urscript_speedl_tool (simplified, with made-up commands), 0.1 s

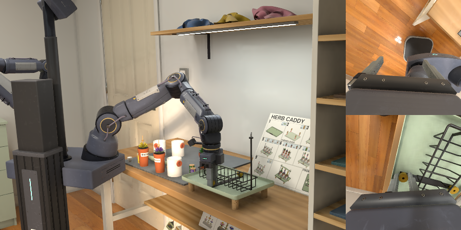R 129 495 1366, 0 100 0, 52 0 86, 25. L -658 276 1953, 0 100 0, 92 0 -40, 110. Base. Camera 564, -1 17 99, 100 4 0

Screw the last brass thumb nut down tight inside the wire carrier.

right: speedl(in_tool([0.000, 0.000, 0.000, -0.02, -0.01, 1.12]), a=5)
right: rq_move(255)
left: speedl(in_tool([0.000, 0.000, 0.000, 0.00, 0.00, 0.00]), a=5)
left: rq_move(0)
set_base([0.000, 0.000, 0.00])
